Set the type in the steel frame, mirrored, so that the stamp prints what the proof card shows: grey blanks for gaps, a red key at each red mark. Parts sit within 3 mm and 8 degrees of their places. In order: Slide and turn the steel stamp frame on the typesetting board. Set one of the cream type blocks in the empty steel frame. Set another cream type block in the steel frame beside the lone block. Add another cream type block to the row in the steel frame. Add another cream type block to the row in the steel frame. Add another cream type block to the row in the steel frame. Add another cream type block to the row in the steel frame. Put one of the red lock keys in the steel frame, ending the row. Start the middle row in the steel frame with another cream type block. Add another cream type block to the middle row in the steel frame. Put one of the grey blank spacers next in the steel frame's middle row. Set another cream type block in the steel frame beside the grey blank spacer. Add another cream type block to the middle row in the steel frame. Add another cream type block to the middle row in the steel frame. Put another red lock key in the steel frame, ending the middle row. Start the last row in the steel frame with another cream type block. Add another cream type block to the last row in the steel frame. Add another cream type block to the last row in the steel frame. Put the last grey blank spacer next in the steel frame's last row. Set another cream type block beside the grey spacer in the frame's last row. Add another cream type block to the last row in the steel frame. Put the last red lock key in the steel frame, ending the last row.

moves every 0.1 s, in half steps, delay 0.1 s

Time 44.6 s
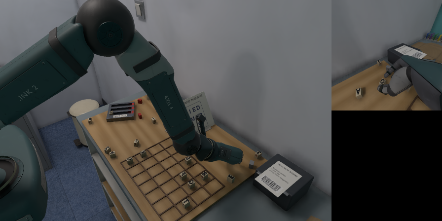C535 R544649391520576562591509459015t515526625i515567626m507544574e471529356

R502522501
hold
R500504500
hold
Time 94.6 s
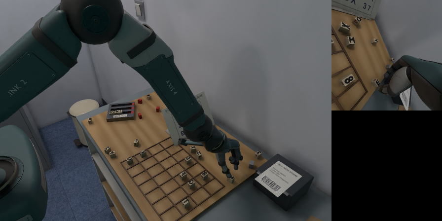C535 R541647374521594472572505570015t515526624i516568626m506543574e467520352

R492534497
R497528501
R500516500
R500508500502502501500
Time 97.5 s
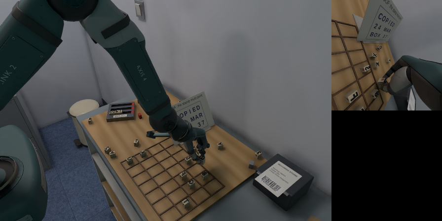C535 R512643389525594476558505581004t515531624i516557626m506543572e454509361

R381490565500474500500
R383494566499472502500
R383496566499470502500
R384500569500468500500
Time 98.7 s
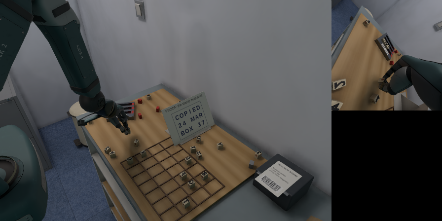C535 R446646434535594497495505600004t515531624i516557626m506543572e424508388

R461532539499488502500
R480528521
R492522509
R496514502502502501500
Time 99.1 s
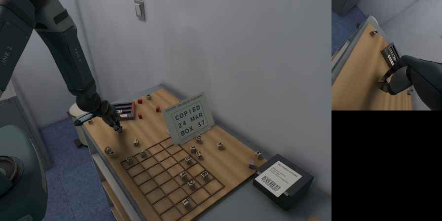C535 R441652439535594498490506599004t515531624i516557626m506543572e422514393

R499508502501506506500
R500504500500516512500
R502502501499526521500
R503500502503542530500
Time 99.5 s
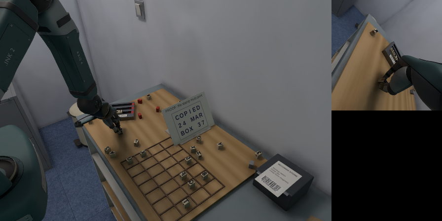C535 R441653439529596496497505600004t515531624i516557626m506543572e423514394

R504498500504556538500
R504498500510564541500
R506500499515568540500
R504502498521568539500
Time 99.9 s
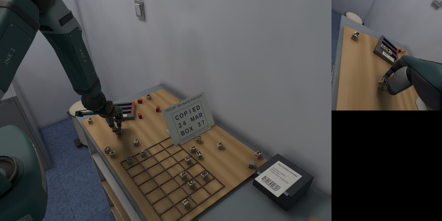C535 R440653440500600495536505593004t515531624i516557626m506543572e425514393

R502502497523566538500
R503502495529564537500
R503504492535562534500
R501506494543558534500
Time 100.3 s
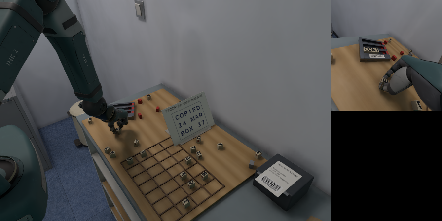C535 R440653440474594524577505564004t515531624i516557626m506543572e427517394

R500506493546554531500
R500506493547544527500
R500506493544532520500
R500506493535522515500
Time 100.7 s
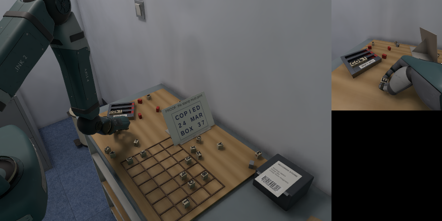C535 R439654440471574560592505538004t515531624i516557626m506543572e431527399

R500506496527516510500
R501504498516508505500
R500502500
hold
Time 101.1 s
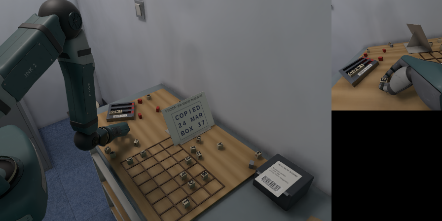C535 R439654440473565571595505532004t515531624i516557626m506543572e432534402

R500500500500500500500
Rt501502500i500498500m500500499
Rt500501500i500499500m500500499
Rt500499500i500501500m500500501
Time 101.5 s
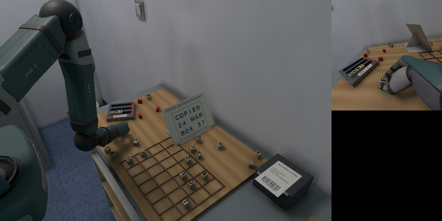C535 R439654440473565571595505532004t515531624i516558626m506543572e432534402

Rt500497500i500503500m500500501
Rt500495500i500505500
Ri499504500
Rt500500499i499505500
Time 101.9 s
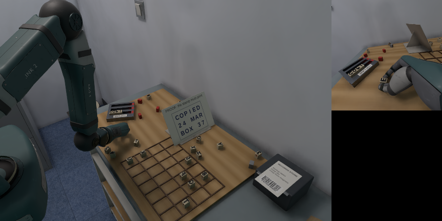C535 R439654440473565571595505532011t515527624i516561626m506543573e432534402

Rt500502500m500500501
Rt500502500
Rm500500501
hold
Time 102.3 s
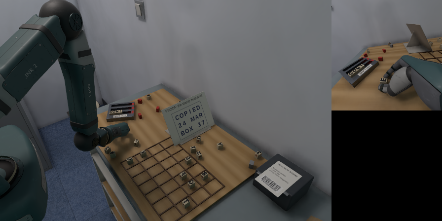C535 R439654440473565571595505532011t515529624i515564626m506544574e432534402

hold
R500482500499498497500t500496500i500504500
R500468500495494492500
R498466503484478473500
R497472505472462454500
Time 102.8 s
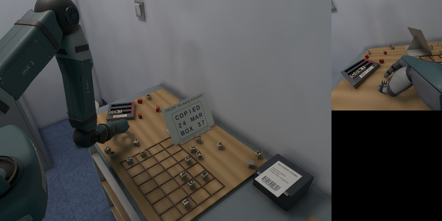C535 R439649440475573563591496541016t515525624i515568626m506544574e431527399

R495476508462446436500
R492480509457436429500
R490484508459432427500
R489488507460428425500
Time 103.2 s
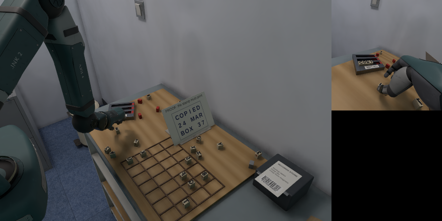C535 R439646440493593535561477576016t515525624i515568626m506544574e426517394

R489490507461426426500
R488490504462426429500
R487494501464428433500
R487500499468430438500
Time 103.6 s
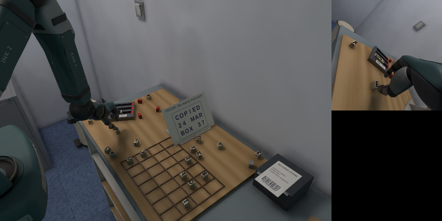C535 R438645440530594514502484599016t515525624i515568626m506544574e421511391

R489506498475438446500
R492510497480450457500
R495510497486464470500
R497508498491476480500
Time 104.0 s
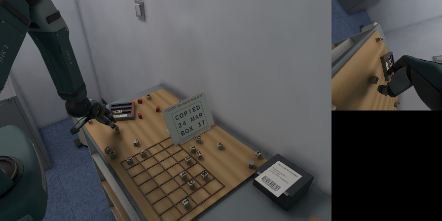C535 R437646440555582517462506592016t515525624i515568626m506544574e418512392

R498504499495488490500
hold
R500500500
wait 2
R500514500501498498500
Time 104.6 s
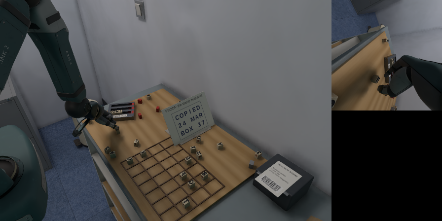C535 R437646440557581517460509591016t515525624i515568626m506544574e418512393

R500526500
R500530500501498498500
R500524500
R498514499
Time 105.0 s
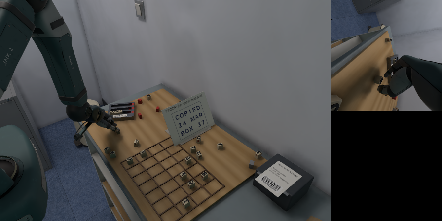C535 R437652440558580518459509591016t515525624i515568626m506544574e419517397

hold
hold
hold
Rt500505500i500494500
hold
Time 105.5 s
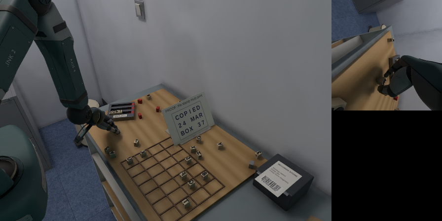C535 R437652440557580519459509591015t515526624i515567626m506544574e419518397

Rt500505500i500493499
Rt500504500i501493499
Rt500499500i500497500
Rt500501500i500498500m500500499
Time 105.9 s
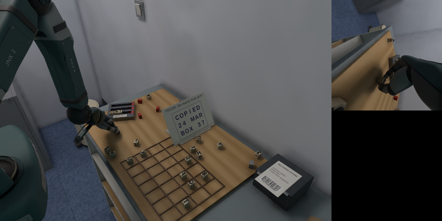C535 R437652440557580519459509591009t515529625i515561626m506544574e419518397

hold
Rt501504499i501497499m500500498
hold
hold
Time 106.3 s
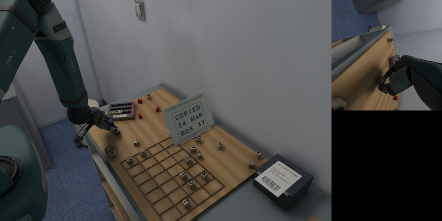C535 R437652440557580519459509591009t515529624i516561626m506544572e419518397

R502500501496508510500
R501500503493518519500
R501498503490532531500
R500498504489544540500
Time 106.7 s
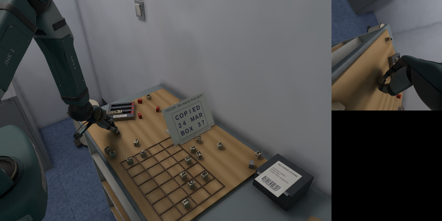C535 R437652440548587509469508595009t515529624i516561626m506544572e419515395

R500498504490550543500
R500498504493552541500
R501498503496544533500
R500498500500534523500
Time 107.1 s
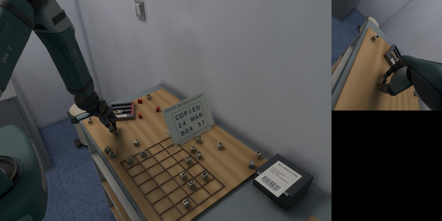C535 R436652440522597491501509600008t515529624i516561626m506544572e420513393

R500496500500522514500
R501492503500514507500
R503474507501504503500
R504458517498496499500
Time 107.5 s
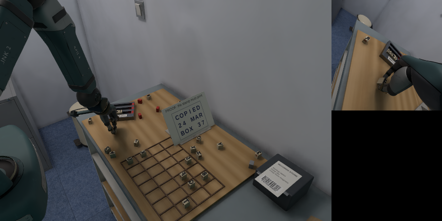C535 R436649441514598489511509599008t515529624i516561626m506544572e420511392

R511454550493488496500
R518464584489484495500
R522480601487482494500
R521492598490482494500
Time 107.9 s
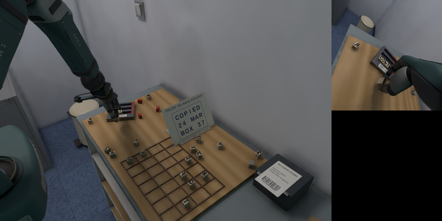C535 R439643455518597484502516599008t515529624i516561626m506544572e419511392

R516498581493486496500
R512500560497492498500
R509504539498496499500
R508504521
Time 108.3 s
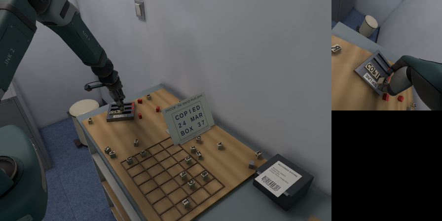C535 R442643469521596482495520598008t515529624i516561626m506544572e420517397

R504504509
R502502504
hold
hold
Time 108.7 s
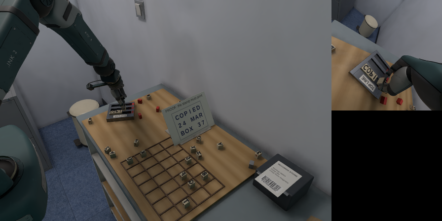C535 R443643470521596482495519598008t515529624i516561626m506544572e420518398

hold
R498508499503500499500
R498514499
R497518501500500500500
R494514501497500501500
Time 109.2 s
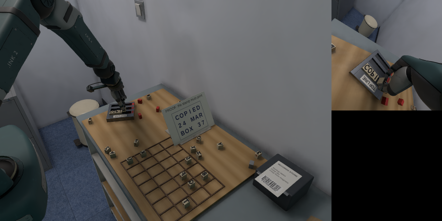C535 R443646470521596483495519598008t515529624i516561626m506544572e420520398

R494510501
R497506501499500502500
R499504502
R498502503
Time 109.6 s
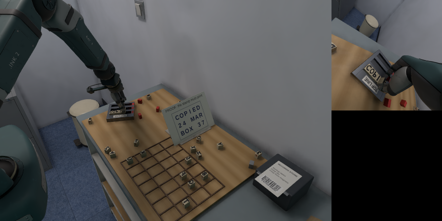C535 R442647470521596482495520598008t515529624i516561626m506544572e420521399

R497502501508500498500
R497504493517502496500
R496508491525504494500
R496512491525502494500
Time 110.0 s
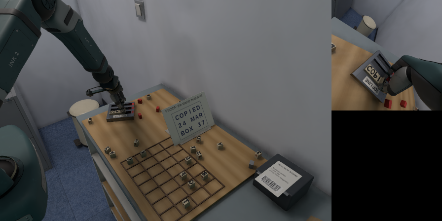C535 R441648470523597491497510599008t515529624i516561626m506544572e420520399

R497510493517502496500
hold
hold
hold
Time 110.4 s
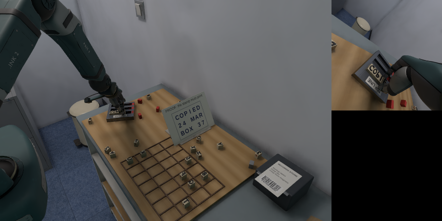C535 R441649469524597498498502600008t515529624i516561626m506544572e420521399

Rt500502500i500499500
Rt500501500i501500500
Rt500498500i500502500
Rt500496500i500505500
hold
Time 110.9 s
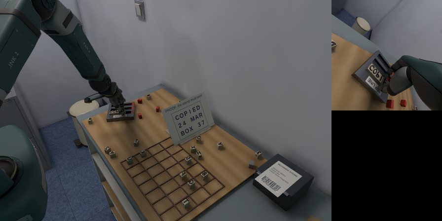C535 R441650469524597498498502600012t515526625i516562625m506544572e420521399

hold
Rt500501500
Ri499503501
Ri499504501
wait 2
R500482500t500498500i499508500m500500501
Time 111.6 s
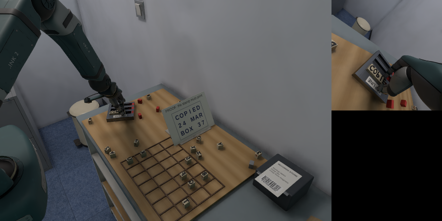C535 R441649469524597498497502600013t515526625i515565626m506544572e420521399

R500462496m500500502
R501444472t500499500i500503500
R500440439498502499500i500499500
R500454406498504499500i500497500
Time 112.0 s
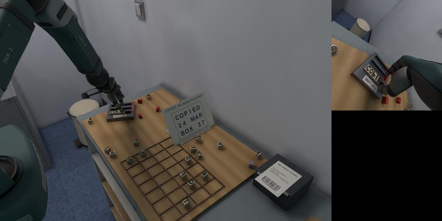C535 R441638461525597498498503600017t515525625i515571626m506543574e419511392

R502474383498506499500
R504486370498508499500
R507490368498510499500
R523488373498514499500
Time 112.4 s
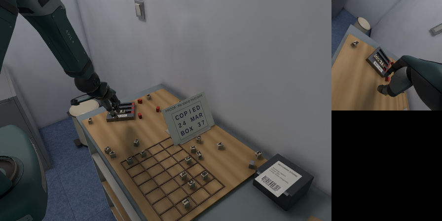C535 R441635438525597497503503600016t515525625i515569626m506543574e419501381

R541488377497520498500
R556490380497524498500
R567492386497526498500
R591498415497530498500
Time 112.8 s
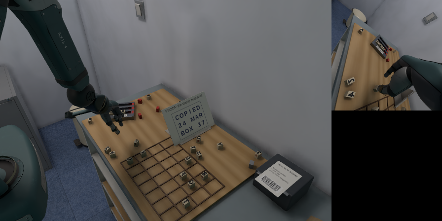C535 R452633411526596491521504598016t515525625i515569626m506543574e423495370

R616502447497530498500
R634510475496528500500
R639512493497524498500
R638512509497520498500
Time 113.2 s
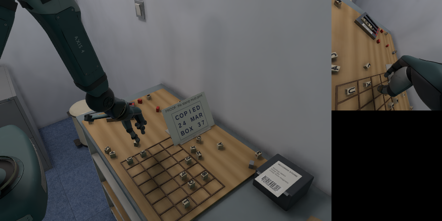C535 R478635407524596484539506592016t515525625i515569626m506543574e434498367

R637512519497514498500
R634512532497512498500
R630512537499510497500
R622514539499508497500
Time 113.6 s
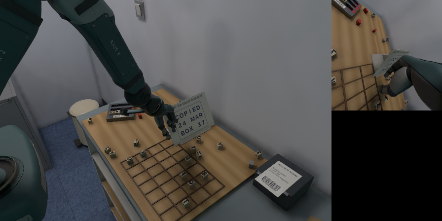C535 R504637414523595480547507588016t515525625i515569626m506543574e446506369

R609518537499506497500
R579532528
R549542516501502498500
R524538508
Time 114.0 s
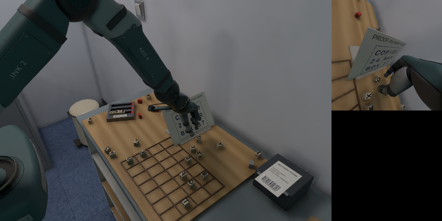C535 R518644419522595479549508587016t515525625i515569626m506543574e455517372

R511524505
R505512503
hold
R502502501500500500500
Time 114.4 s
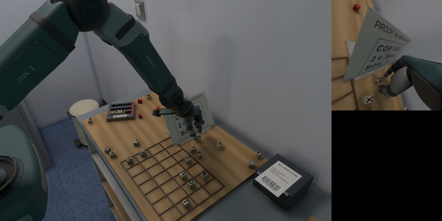C535 R519646419523595479549507587016t515525625i515569626m506543574e456520373

R501500498
hold
hold
hold
R504514505
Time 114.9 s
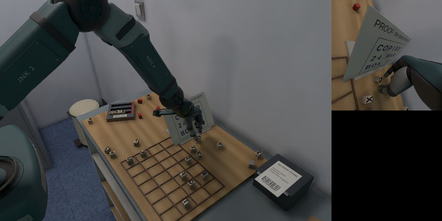C535 R519646419523595479549507587016t515525625i515569626m506543574e456520373

R509528508499498497500
R507534507
R503528502
R498516499500500500500
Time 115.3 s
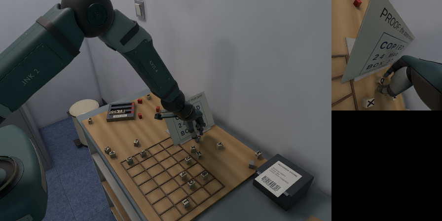C535 R521652420524595479548507587016t515525625i515569626m506543574e459525375

hold
hold
hold
Rt500505500i500493500
hold
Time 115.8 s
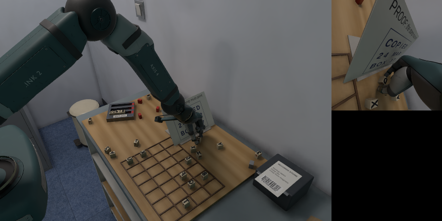C535 R520653420524595479548507587015t515526625i515568626m506543574e459526375

Rt500505500i501493500
Rt500505500i501493500
Rt500501499i500497499
Rt500501499i500496498m500500499
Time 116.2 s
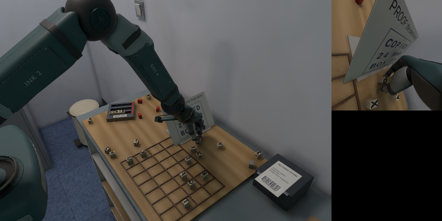C535 R520653420524595479548507587008t515529625i516562626m506544574e459526375

hold
Ri500498499m500500498
hold
hold
R502482501501502503500
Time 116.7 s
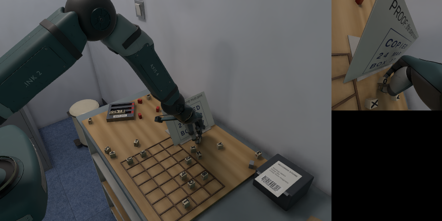C535 R520653420524595479548507587009t515528624i515561625m506544572e459526375

R500464500501506506500
R485446493505518515500
R465438485508530524500
R432452474509542534500
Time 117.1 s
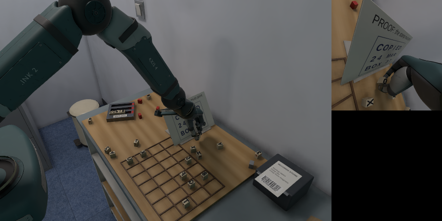C535 R518645419515597480555509583009t515528624i515561625m506544572e455518372

R404474466508550540500
R389488459507560545500
R384490458505568545500
R384492456502576546500
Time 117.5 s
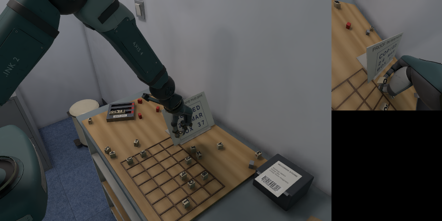C535 R497640412480597487578523558009t515528624i515561625m506544572e447507368

R382494455496582547500
R380498453490588546500
R379498455483590542500
R377498463476594539500
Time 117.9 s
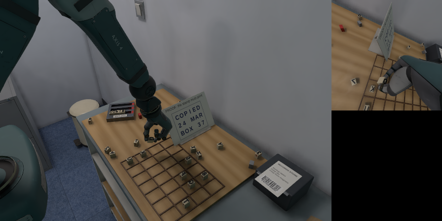C535 R471638404449586507586551506009t515528624i515561625m506544572e440501366

R379498478467594534500
R391502516455592526500
R410506557447584516500
R438510596443574504500
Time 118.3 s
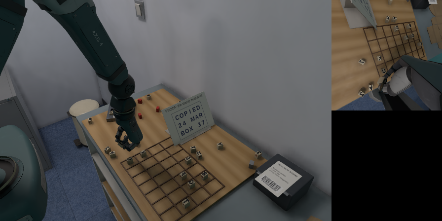C535 R445638406443579524551557435009t515528624i515561625m506544572e432502375

R463512616445562494500
R479514624451550488500
R488516620457542485500
R494526600466534483500
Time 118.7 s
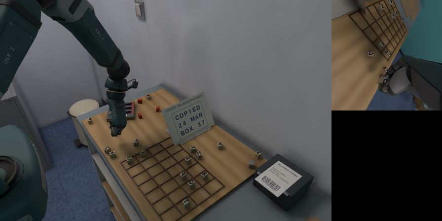C535 R440640427456588515525528407009t515528624i515561625m506544572e428519395

R499538573475528484500
R503546537481520488500
R503544514488514493500
R502538501496508495500
